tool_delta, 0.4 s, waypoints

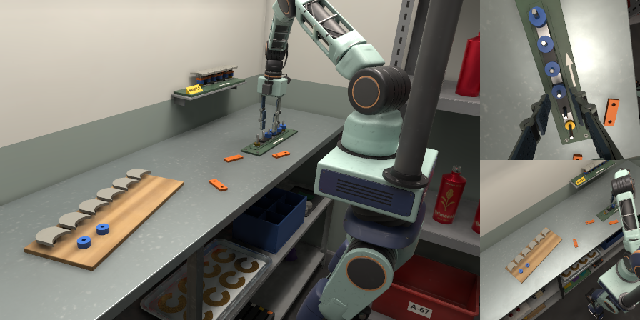R 136 459 1474, 0 100 0, 86 0 -51, 38. Base. Camera 531, 2 38 92, 100 -6 0

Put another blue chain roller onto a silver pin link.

R357497481 B500500500
